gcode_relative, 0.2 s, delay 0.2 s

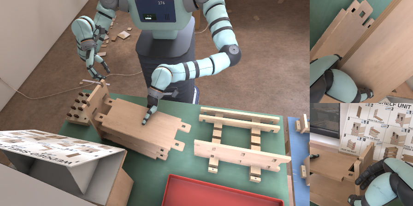R 491 -129 1108, 11 56 -82, 98 -18 0, 20, tips 13 23 104, 17 55 105, 3 56 105. L 646 62 1014, 97 -23 2, 3 23 97, 6, tips 13 -28 104, 21 -46 105, 3 -48 105. Base. Camera 991 298 1692, -53 -26 -81, -23 96 -15

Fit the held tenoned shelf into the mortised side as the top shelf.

T1 G91 G1 X0.0 Y0.0 Z0.0 A0.0 B0.0 C0.0 S20.4
T2 G91 G1 X-2.2 Y0.4 Z-0.1 A-1.4 B-0.6 C-0.9 S0.0
